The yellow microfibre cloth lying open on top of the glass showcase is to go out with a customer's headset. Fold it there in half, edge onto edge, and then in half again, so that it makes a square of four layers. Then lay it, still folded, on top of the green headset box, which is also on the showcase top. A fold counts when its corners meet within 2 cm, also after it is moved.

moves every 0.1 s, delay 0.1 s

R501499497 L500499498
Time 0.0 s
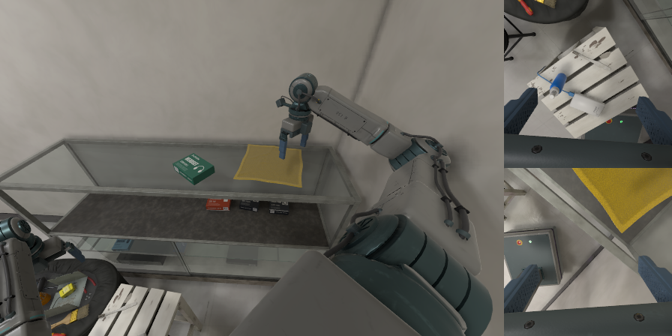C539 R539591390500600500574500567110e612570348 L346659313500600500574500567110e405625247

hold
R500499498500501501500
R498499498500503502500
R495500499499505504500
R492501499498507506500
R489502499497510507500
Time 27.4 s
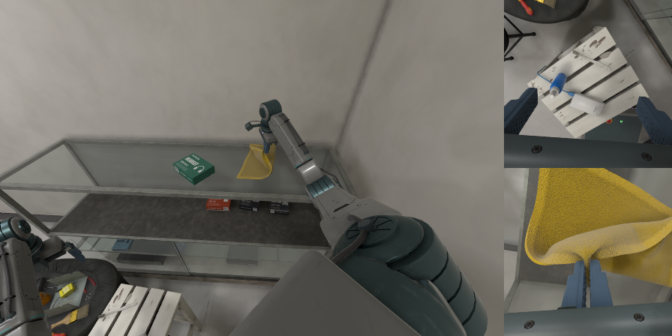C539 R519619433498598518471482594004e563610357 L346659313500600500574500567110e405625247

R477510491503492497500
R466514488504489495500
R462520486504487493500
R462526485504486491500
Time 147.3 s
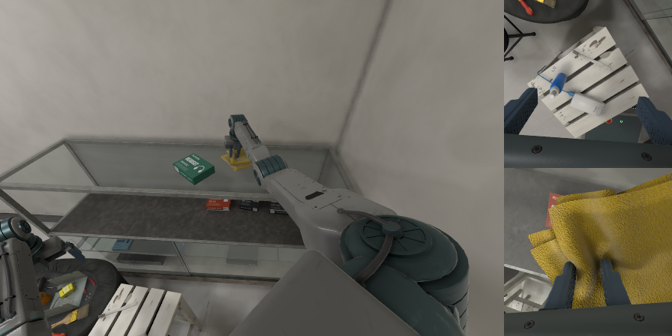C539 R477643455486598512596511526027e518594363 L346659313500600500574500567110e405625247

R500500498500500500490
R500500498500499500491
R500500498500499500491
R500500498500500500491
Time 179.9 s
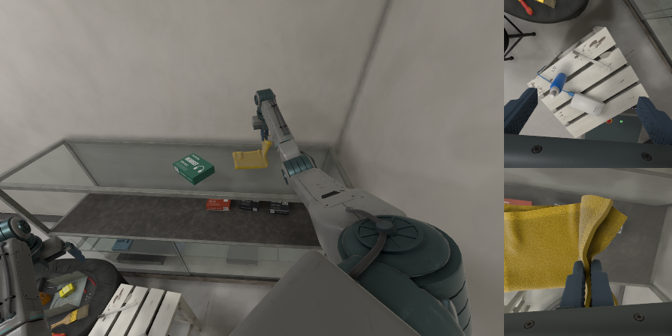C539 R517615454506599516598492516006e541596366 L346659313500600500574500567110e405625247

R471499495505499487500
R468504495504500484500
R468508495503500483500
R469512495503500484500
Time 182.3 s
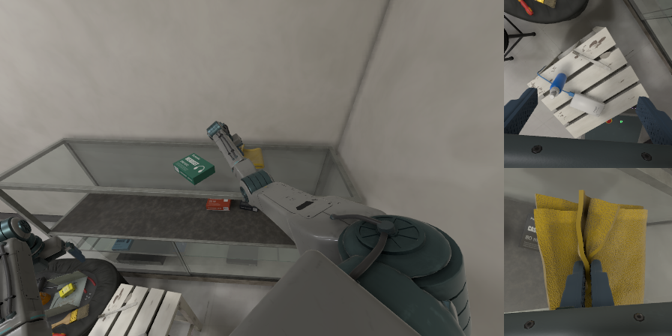C539 R488639452547582534583447514006e507603354 L346659313500600500574500567110e406625247

hold
hold
hold
R504490498499500501500
R507482497498500503500
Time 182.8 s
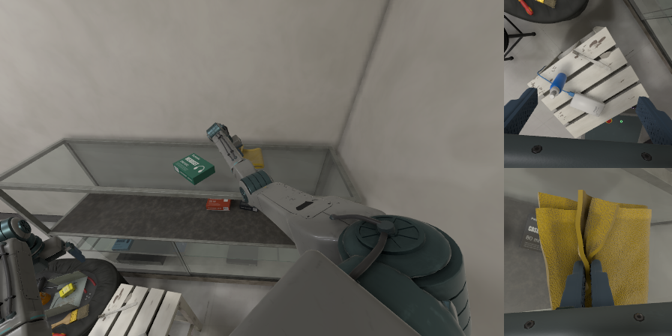C539 R488640452546582534583447515006e507603354 L346659313500600500574500567110e406625247

R512471496497500505500
R516465495495500507500
R521463495494501510500
R524464495494501511500
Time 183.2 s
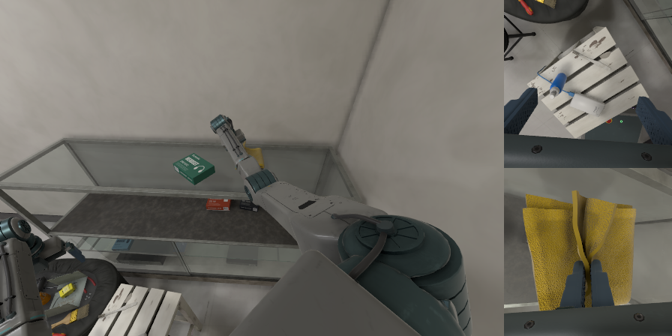C539 R492631451541586530587453517006e511603356 L346659313500600500574500567110e406625247

R527467494495501512500
R529469494496499513500
R531471494498498513500
R532473495499496513500
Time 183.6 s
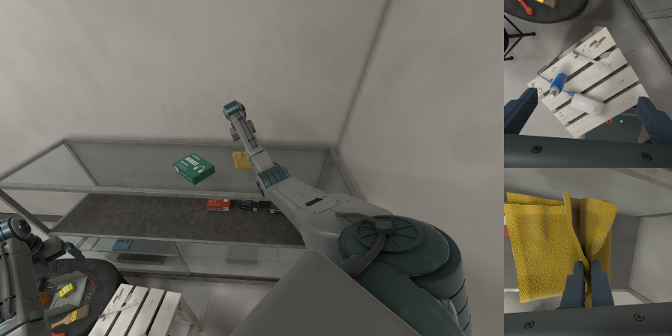C539 R500620450529593525592466519006e521602360 L346659313500600500574500567110e406625247

R528475493501493511500
R520478490503492509500
R500488490504493502500
R481500491504496495500
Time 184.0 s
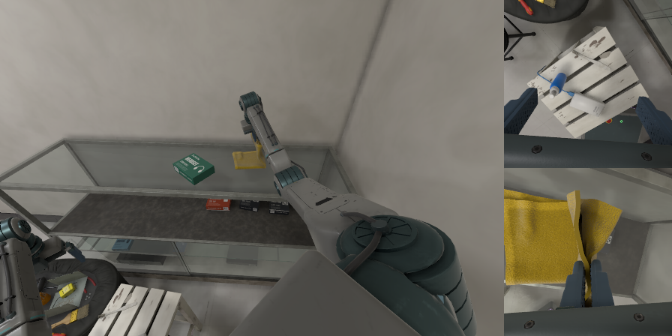C539 R509612448515595529594477526006e536605361 L346659313500600500574500567110e405625247

R468512493504499489500
R464517495504500487500
R470517496504500488500
R478514496503500490500
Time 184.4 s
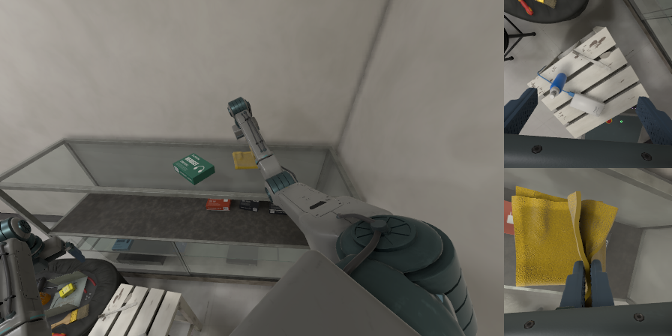C539 R499618446526591533590464525006e525608357 L346660313500600500574500567110e406625247

R489507497
hold
hold
R500499498
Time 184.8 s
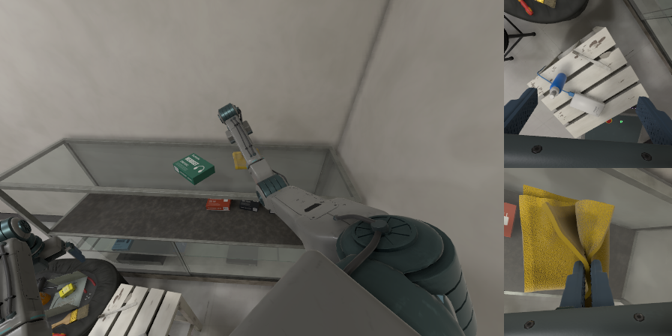C539 R495620446531589534588460525006e520609356 L346659313500600500574500567110e405625247

hold
hold
hold
R500499498500500499500
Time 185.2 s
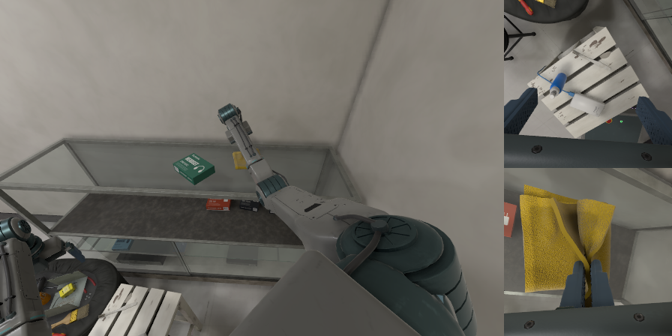C539 R495620446531589534588460525006e521609356 L346659313500600500574500567110e406625247

R498503499500500498500
R494509499500501496500
R489516500500503494500
R485520500500504492500
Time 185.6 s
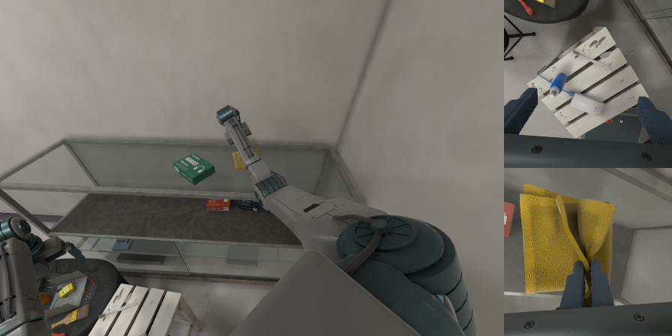C539 R493623446534588534587457524006e517609355 L346659313500600500574500567110e405625247

R485523502500505491500
R485525502500505492500
R488527504500505494500
R490526505500505495500
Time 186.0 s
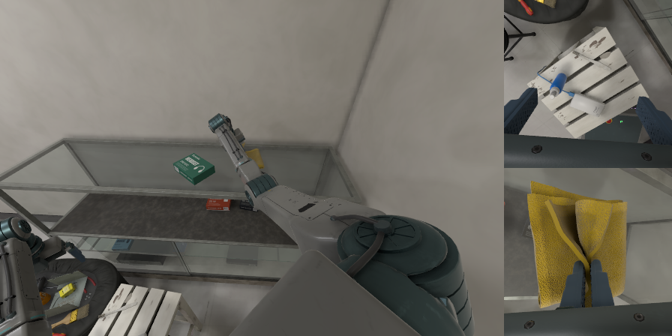C539 R489632448544584531584449519006e510606354 L346659313500600500574500567110e406625247

R493523505500504497500
R494517504500503498500
R497510501
hold
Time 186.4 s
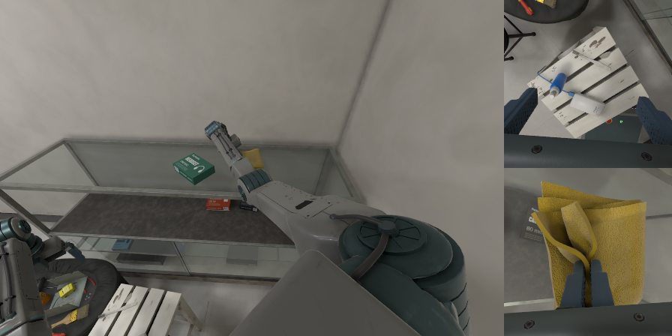C539 R486639450548583529583447516006e505601355 L346659313500600500574500567110e406625247

R501500498500500500500
hold
hold
hold
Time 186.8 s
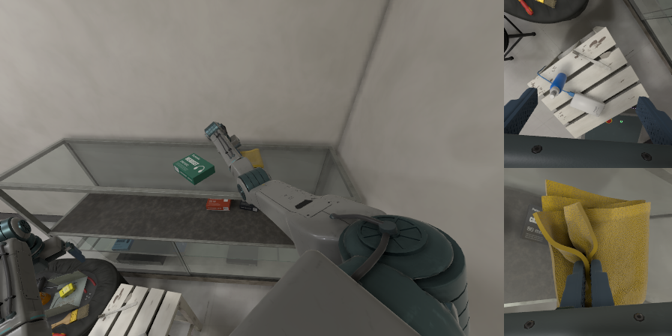C539 R486640450548583528583447516006e505601355 L346659313500600500574500567110e406625247

hold
hold
hold
R501498499
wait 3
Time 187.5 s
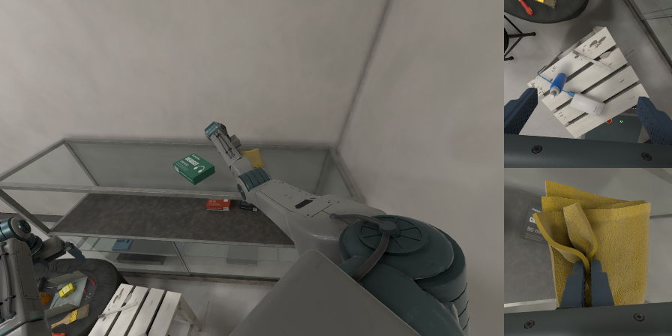C539 R486640450548583528583447516006e505600355 L346659313500600500574500567110e406625247

R501498498500500500534
hold
hold
hold
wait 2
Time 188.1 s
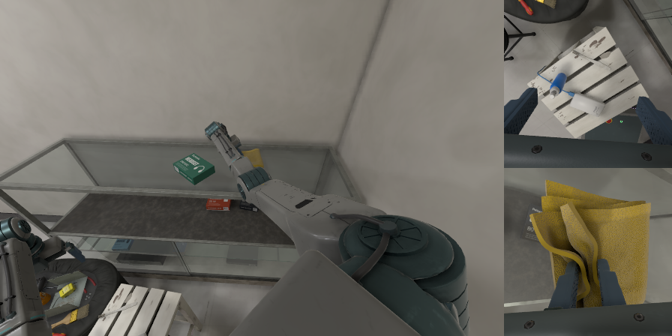C539 R486640450547583528583447516040e505600355 L346659313500600500574500567110e406625247

hold
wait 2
R498490497
R495477495
R491461492
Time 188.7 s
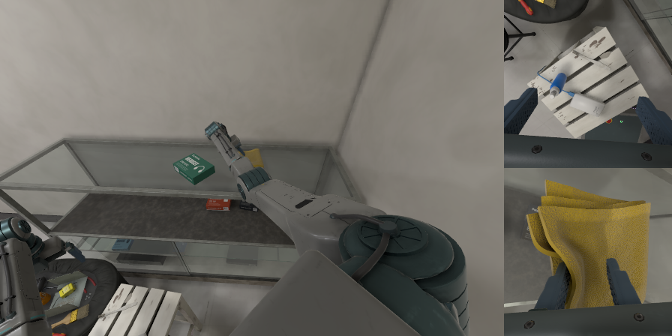C539 R486639450548583528583447516040e505600355 L346659313500600500574500567110e406625247

R489448490500500501500
R496453491497501506500
R508468495494502512500
R520486499492503517500
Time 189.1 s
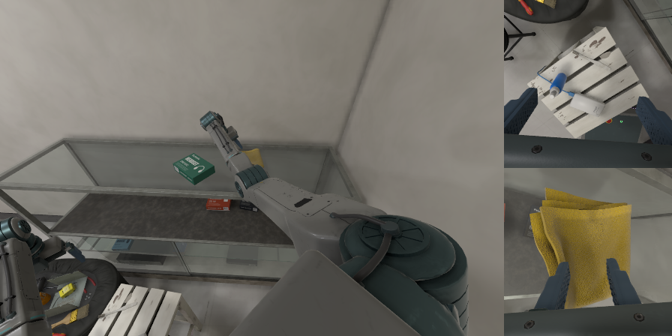C539 R483625448546584528584449516040e504598356 L346659313500600500574500567110e406625247

R526495502491503520500
R528499503491503521500
R527500503491503521500
R526500501491503520500
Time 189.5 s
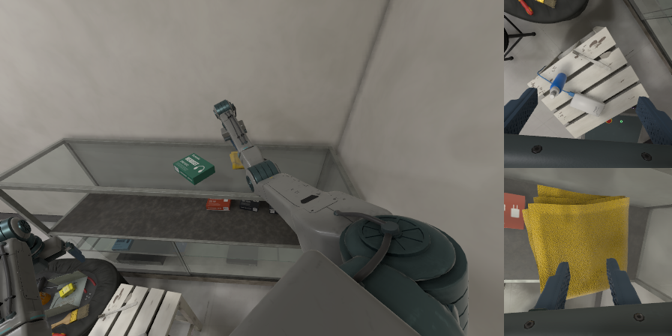C539 R490622448528594518593469518040e514597360 L346659313500600500574500567110e405625247

R525500501491502520500
R525499501491502520500
R526499502491503521500
R523499501492503518500
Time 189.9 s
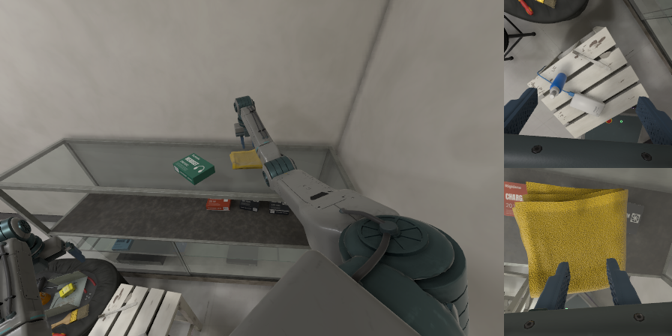C539 R499623449506600507598493517040e527595365 L346659313500600500574500567110e405625247

R519499500494502515500
R512499499496501510500
hold
hold
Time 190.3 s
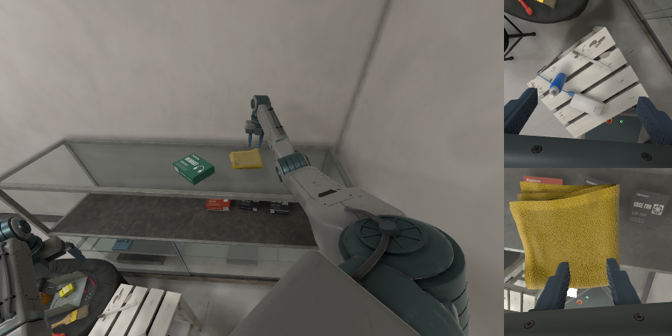C539 R505623450487599499598513514040e537593367 L346659313500600500574500567110e405625247

hold
hold
hold
R492500501503499497506
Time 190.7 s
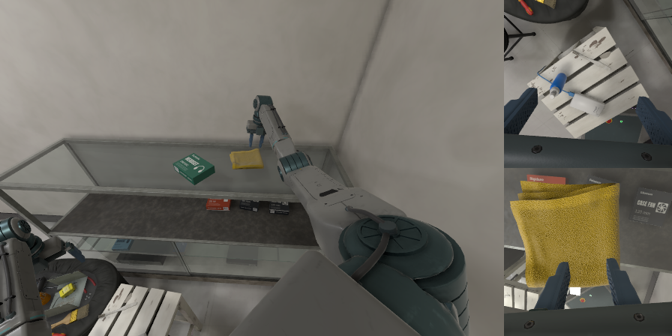C539 R506623450485599498598515514040e538593367 L346659313500600500574500567110e405625247

R482502505507498494500
R469505509511497490500
R461507512515496488500
R456508514516496486500
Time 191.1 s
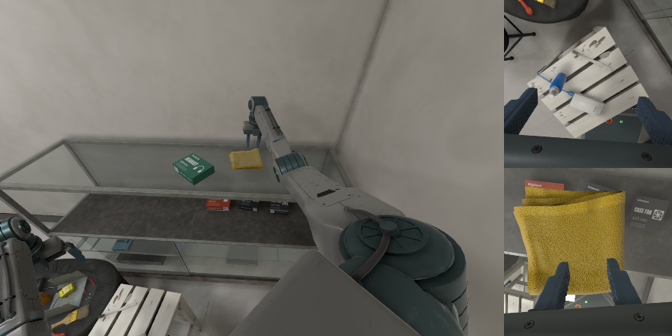C539 R499625453492600505598506517046e529594366 L346659313500600500574500567110e405625247

R456510514517496486500
R456514512517496486500
R457519510516496487500
R462522506513496489500
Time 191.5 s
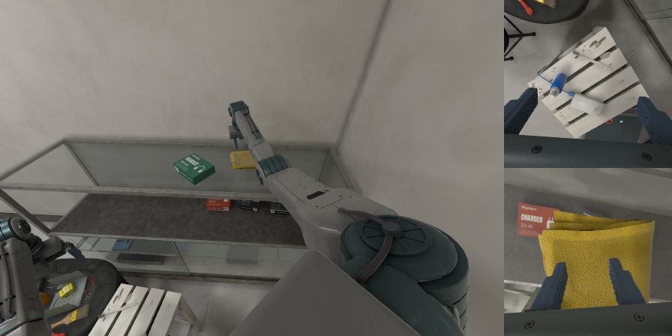C539 R487629457506597522597490520046e519594363 L346659313500600500574500567110e406625247

R470521502510497492500
R482514499506498495500
hold
hold
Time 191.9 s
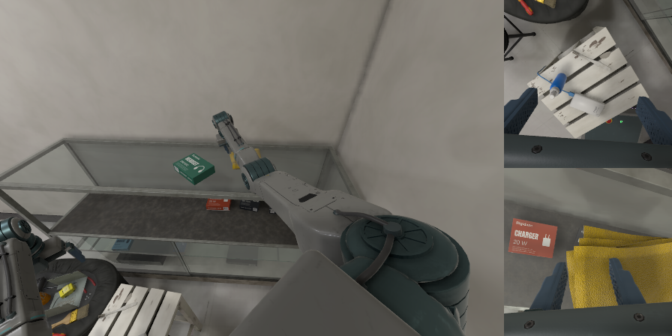C539 R476636460516593535595476522046e508594359 L346659313500600500574500567110e406625247

hold
hold
hold
R500504498503500497500
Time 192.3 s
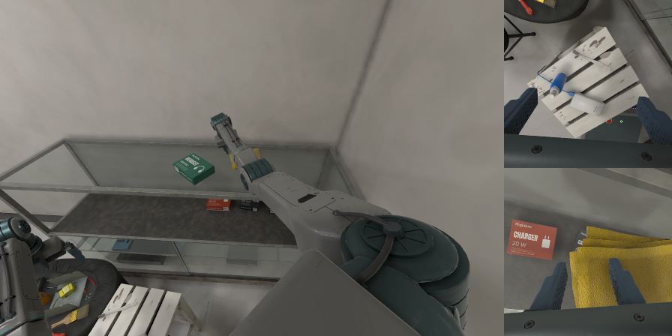C539 R475637460516592535594476522046e508594359 L346659313500600500574500567110e405625247

R500510498506499494500
R500516498506499491500
R501516498505500491500
R501511499
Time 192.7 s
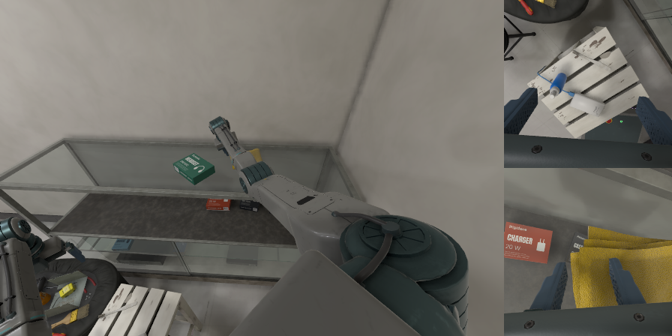C539 R475640460520590539593470522046e507597357 L346659313500600500574500567110e406625247

R501505498501500497500
R505500499
R509499499
R511498500499500504500
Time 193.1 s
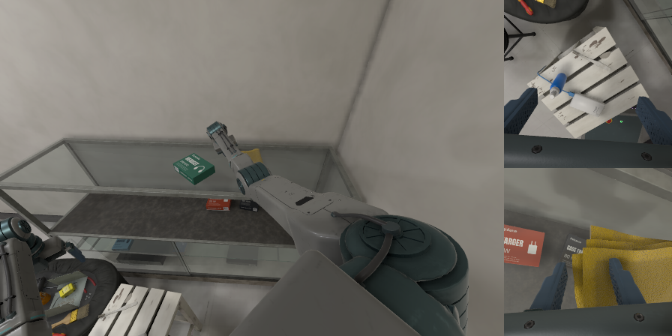C539 R475643460525588541591464521046e505597357 L346659313500600500574500567110e406625247

R510496500498500508500
R509493500497500514500
R508491500497500518500
R506491499497500515500
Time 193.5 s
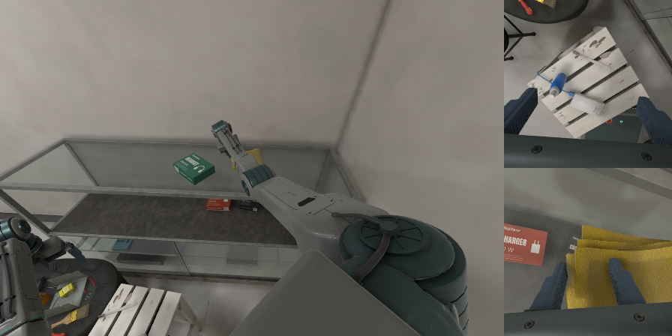C539 R478643460518590539593472521046e510599358 L346659313500600500574500567110e406625247

hold
hold
hold
hold
